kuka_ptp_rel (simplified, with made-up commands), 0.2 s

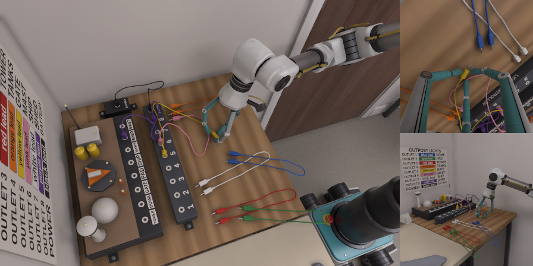R joints 6 38 -8 112 40 -90 3, 526 -369 17, 29 11 -95, 91 28 31, 26, tips 0 -19 199, 17 10 199, -17 10 200. Torso joints 422. Base. Camera 756 39 802, -20 -47 -86, -95 32 5

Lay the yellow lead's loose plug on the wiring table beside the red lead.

PTP_REL {A1 0.03, A2 0.00, A3 -0.01, A4 -0.05, A5 0.02, A6 0.01, A7 -0.02}
GRIP(20.9)
SET_thumb({thumb_x 0.0, thumb_y 3.1, thumb_z 0.5})
SET_index({index_x -3.5, index_y -1.4, index_z 0.0})
SET_middle({middle_x 4.0, middle_y -2.6, middle_z 0.1})
